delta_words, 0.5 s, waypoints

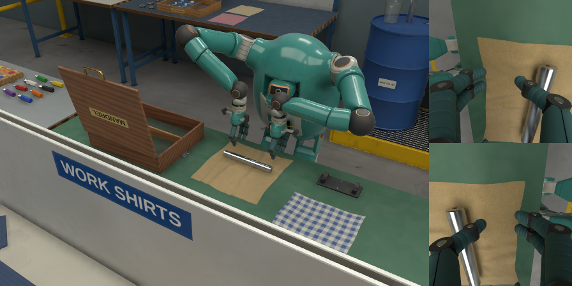R 88 948 1443, 0 100 1, 55 -1 84, 42, tips 0 -30 145, 12 29 147, -12 29 146. L 241 947 1344, 1 100 1, -56 2 -83, 42, tips 0 30 146, 12 -29 147, -12 -29 147. Base. Camera 983, -1 56 83, 100 2 0

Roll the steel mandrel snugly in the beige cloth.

R down 32 tipaway 0 open 1t500500500i500500500m500500500 L down 32 near 2 tipaway 0 open 1t500500500i500501500m500499500 B500500500
